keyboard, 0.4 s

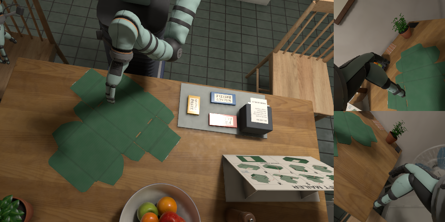R -502 817 517, 0 100 0, -11 0 -99, 80, tips 13 -7 104, 18 85 105, 3 86 105. L -85 694 328, -2 100 -4, 20 4 98, 80, tips 13 7 104, 18 -85 105, 3 -86 105. Base. Camera 977, 12 93 34, 99 -12 0

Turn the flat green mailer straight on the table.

R> d1 x36 thumb 0 14 0 index 0 -14 0 middle 0 -15 0 L> d63 f60 s10 k4 e14 j3 x36 thumb 0 -14 0 index 0 14 0 middle 0 15 0
